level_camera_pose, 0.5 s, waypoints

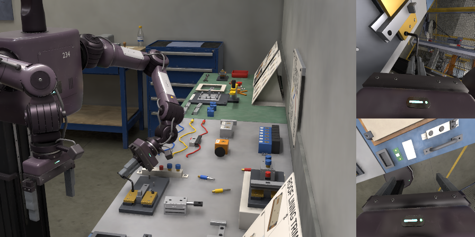R -290 483 864, 0 100 0, -43 0 -90, 110. L -188 621 1304, -69 51 -52, -40 -86 -31, 4. Base. Camera 694, 0 31 95, 100 1 0
R428621466500600500457500410110 L453655576431551448460414469004 B500500500

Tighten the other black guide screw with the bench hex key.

L458656578420552471451415483000
